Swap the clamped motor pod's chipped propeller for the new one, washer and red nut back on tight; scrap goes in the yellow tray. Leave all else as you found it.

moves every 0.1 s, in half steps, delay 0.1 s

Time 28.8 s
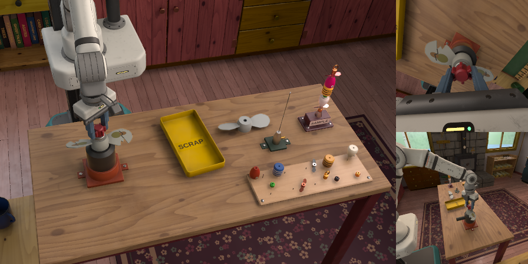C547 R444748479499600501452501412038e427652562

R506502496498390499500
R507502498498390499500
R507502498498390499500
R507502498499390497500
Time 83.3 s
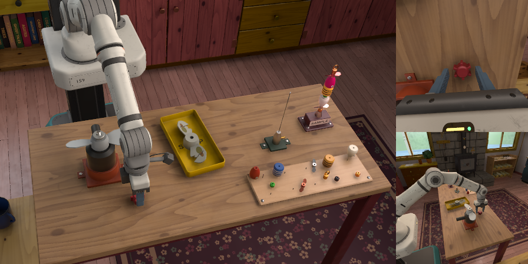C547 R472788453500600501528500404054e446687531

R503516499
hold
hold
R503504499500500500460
R503504499500500500460
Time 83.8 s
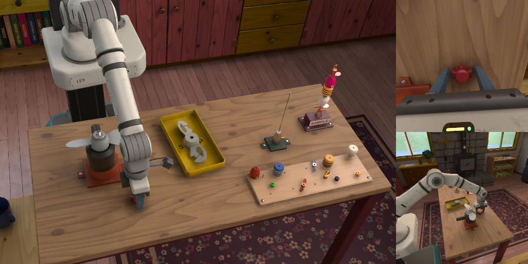C547 R472791453500600500528500404054e446688530

R503504499500500500460
R503502499500500500460
R503502499500500500460
R502504501500500500490
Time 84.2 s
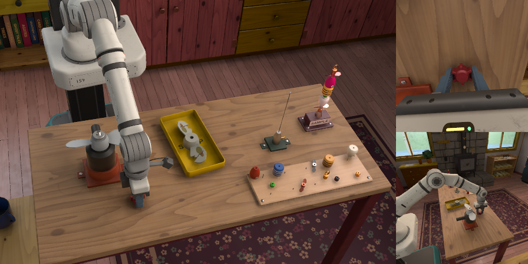C547 R472791453500600500528500404038e446688530

R502504501500500500490
R503504499499500502490
hold
hold
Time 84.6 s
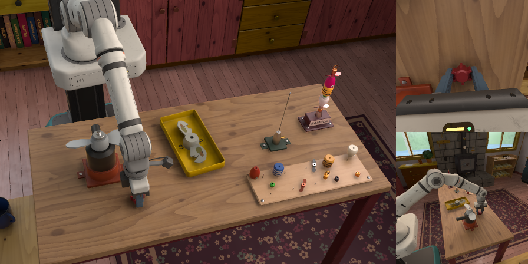C547 R472791453500600500528500404038e446688531

hold
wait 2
R502476501
R500448500
R496420505
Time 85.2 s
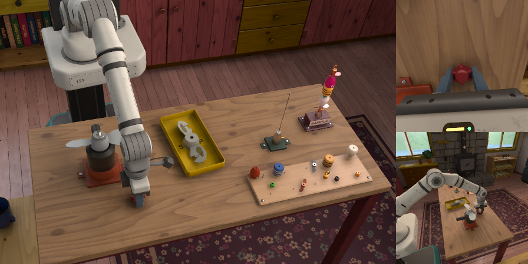C547 R472787453500600500528500404038e446685532

R492408510
R483402517
R474406524
R464412531
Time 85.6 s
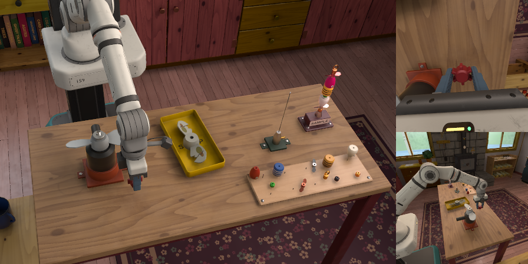C547 R469767456500600499528499404038e441673540

R456420541
R449428549
R440438554
R435452558502500501500
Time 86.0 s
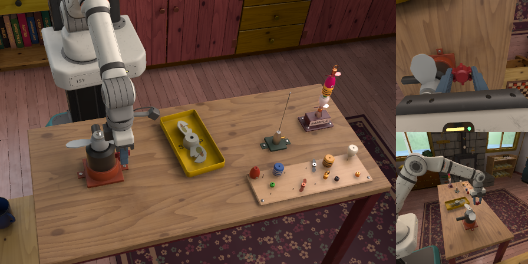C547 R459750465500600499528499404038e434660552

R436468559
R446484550
R463498535
R481506516
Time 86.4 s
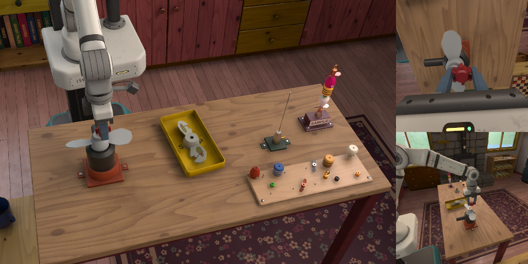C547 R446743477500600500528500404038e427652563

R496506505
hold
hold
R504512500
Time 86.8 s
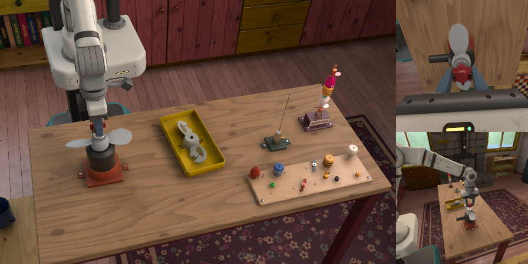C547 R444743479500600500528500404038e427651564

R504520500
R503524499
R503524499
hold
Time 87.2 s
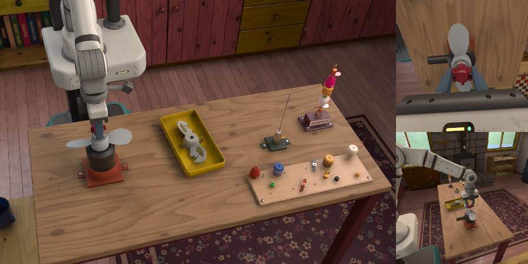C547 R444747479500600500528500404038e427652563

hold
R503510497500524500500
R503510497500550500500
R503510497500576500500
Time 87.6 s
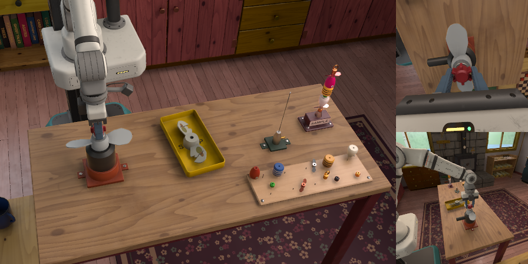C547 R444747479500600500511500401038e427652563

R503510497500596500500
R503510499500606500500
R503510499501608498500
R504510500501608498500
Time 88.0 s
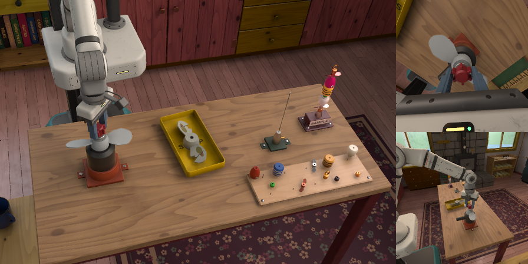C547 R444747479500600500442500419038e427652563

R504508500501606498500
R504508500501606498500
R504508500501608498500
R504508500501608498500
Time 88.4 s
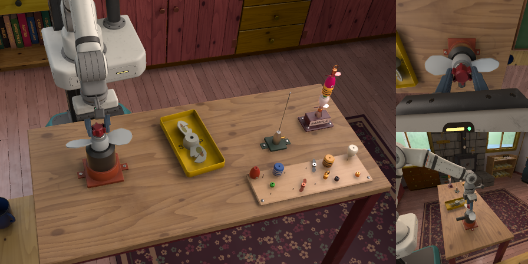C547 R444747479499600500401499483038e427652563

R504508500499608497500
R504508500499608497500
R504508500499608497500
R504508500499608497500
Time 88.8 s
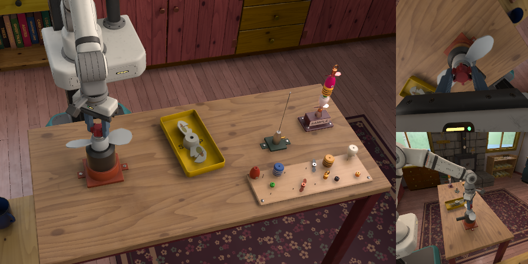C547 R444747479499600500418499557038e427652562

R504508500499608497500
R504508500499608497500
R504508500499608497500
R504508500499608497500
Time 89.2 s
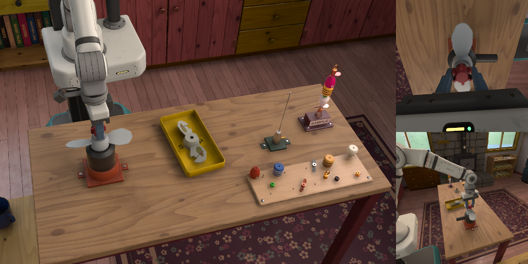C547 R444747479499600501482499598038e427652562

R504508500499608497500
R505508498498608499500
R505508498498608499500
R505508498498608499500
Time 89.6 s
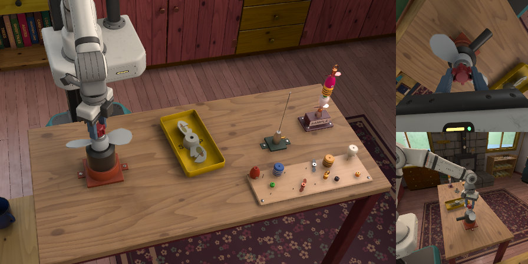C547 R444747479500600501557499582038e427652562

R505508498498600499500
R505508498498564499500
hold
R503508497498506499500
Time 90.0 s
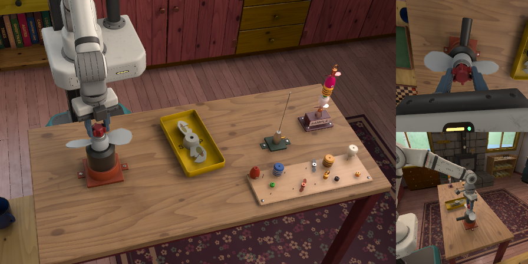C547 R444747479500600501588500547038e427652562

hold
hold
R503508497498500499511
hold
hold
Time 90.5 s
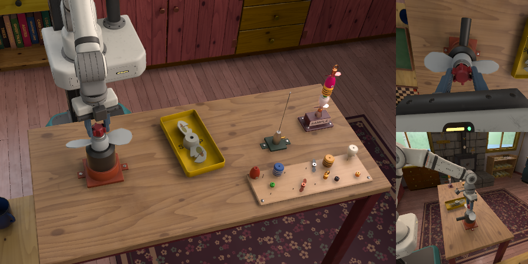C547 R444747479500600501589500546038e427652562

hold
hold
hold
R504502500500492500500
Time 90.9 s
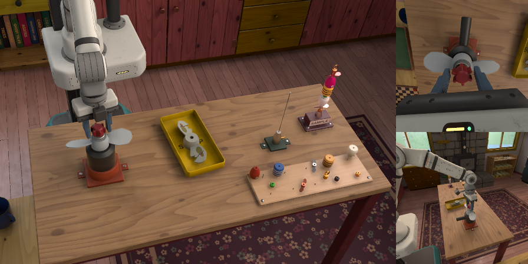C547 R444748479500600500589500546049e427652563

R504502500500454500500
R503502499499412502500
R503504499499390502500
R503504499499386502500
